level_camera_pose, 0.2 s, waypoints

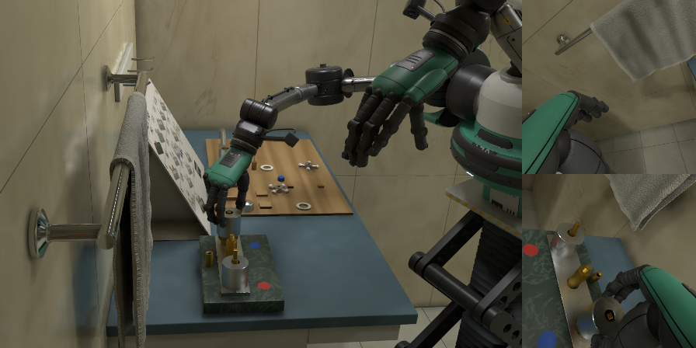R -37 567 1094, 1 100 0, -62 1 -78, 43, tips 15 18 124, 24 76 125, 6 76 125, -10 43 56, -22 42 51. L 182 267 734, 0 100 0, 89 0 45, 96, tips 15 12 123, 21 -106 124, 4 -106 125, -13 -107 122, -28 -104 102. Base. Camera 669, 2 39 92, 100 -5 0
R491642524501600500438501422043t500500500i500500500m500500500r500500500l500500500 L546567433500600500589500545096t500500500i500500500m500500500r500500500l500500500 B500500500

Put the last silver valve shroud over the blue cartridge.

R491646524501600500438500422028t502520496i499489498m501489497r500500499l501499501
